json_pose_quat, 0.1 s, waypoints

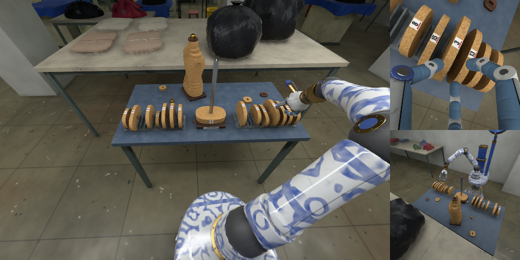R 543 -376 158, 59 -6 -81, -7 -100 2, 39, tips 0 -28 147, 24 14 147, -24 14 147. Base. Head -7 49. Camera 18 141 644, 66 -8 -75, -12 -99 0
{"arm": {"position": [0.543, -0.376, 0.158], "rotation": [0.019, 0.950, -0.033, 0.308], "gripper": 0.039, "thumb": [0.000, -0.028, 0.147], "index": [0.024, 0.014, 0.147], "middle": [-0.024, 0.014, 0.147]}, "base": [0.000, 0.000, 0.000], "head": [-0.121, 0.849]}

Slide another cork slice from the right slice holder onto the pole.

{"arm": {"position": [0.555, -0.375, 0.128], "rotation": [0.019, 0.950, -0.034, 0.309], "gripper": 0.038}, "head": [-0.105, 0.855]}
